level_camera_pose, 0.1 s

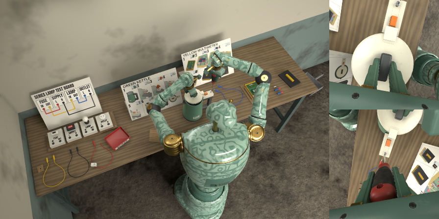R 279 1490 1139, 1 100 0, -77 0 64, 32. L 150 1606 1098, 29 95 10, 36 -1 -93, 19. Base. Camera 1862, -3 85 52, 100 3 0
R570872535501600500423500564032 L538902524529595510536499407019 B500500500

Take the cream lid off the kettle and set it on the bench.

R577868533501600500428500570000 L530896522528595511541499409000
